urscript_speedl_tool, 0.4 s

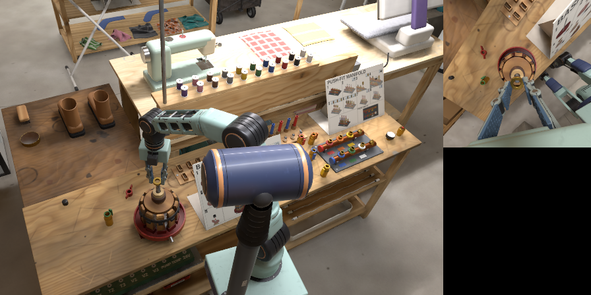R -147 1079 854, 0 100 0, 100 0 -9, 30. Base. Camera 1378, 6 72 69, 100 -8 0

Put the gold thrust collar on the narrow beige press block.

speedl(in_tool([-0.001, 0.001, 0.038, 0.00, -0.02, 0.00]), a=5)
rq_move(214)
set_base([0.000, 0.000, 0.000])
